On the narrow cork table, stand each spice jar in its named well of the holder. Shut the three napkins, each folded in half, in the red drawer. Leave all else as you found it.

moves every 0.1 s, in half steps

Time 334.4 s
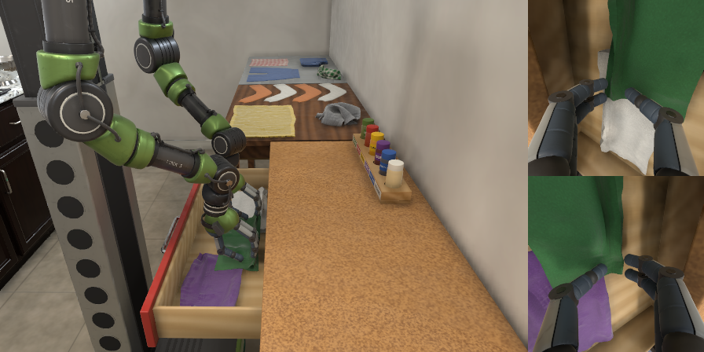C527 R488655448550586499586450498024t500479646i512520647m488520647e423545406 L488655497550587498413550502024t500521646i512480647m488480646e422544538

hold
R494490501500500502500 L494490501500500502500
R490478499500500504500 L490478501500500504500
R480462500501500508500 L480462500501500508500
R472450501501500514500 L474450500501500514500
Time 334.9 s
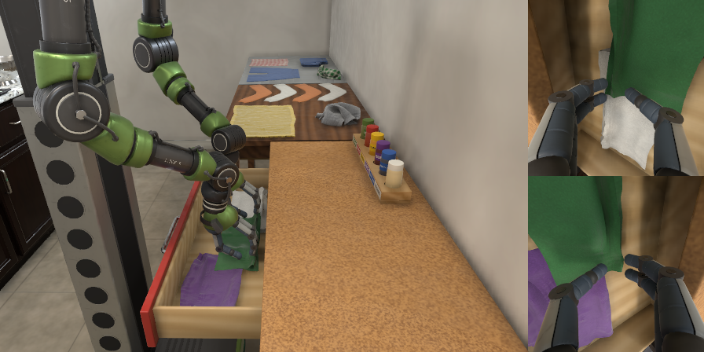C527 R486653448549587499587451498024t500479646i512520647m488520647e421544404 L487653497548588499412548502024t500521646i512480647m488480646e421544539

R464442501500500522500 L464442499500500520500
R460440502501500528500 L460440500501500528500
R458442502501500532500 L456442500501500532500
R458448500501500532500 L458446500501500534500
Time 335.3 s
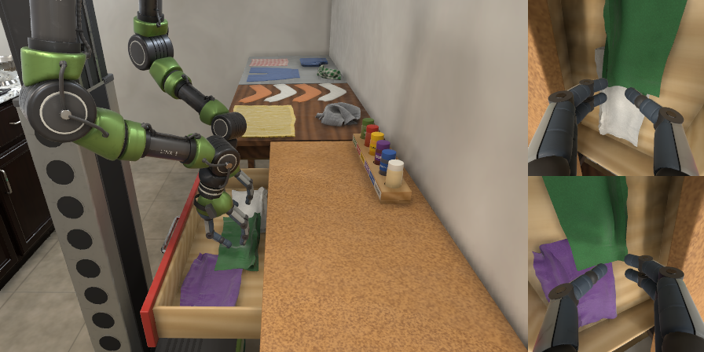C527 R479643448534594499594466498024t500479646i512520647m488520647e416543402 L480643497534594499406534502024t500521646i512480647m488480646e416542542

R460454500501500532500 L460454502501500532500
R462460500501500532500 L462460502501500530500
R466466501501500528500 L466468501501500528500
R472472501500500526500 L472472501500500526500
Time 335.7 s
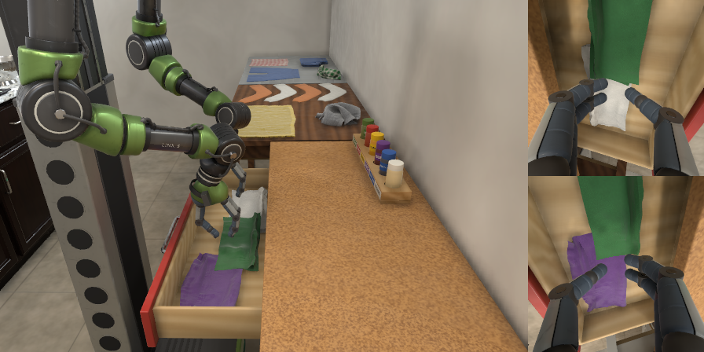C527 R474637448520598500598480498024t500479646i512520647m488520647e416543402 L474637497520598499402520502024t500521646i512480647m488480646e416542541

R478480502500500520500 L478480500500500522500
R482486502500500516500 L482486500502500516500
R488492501499500510500 L488492499501500510500
hold
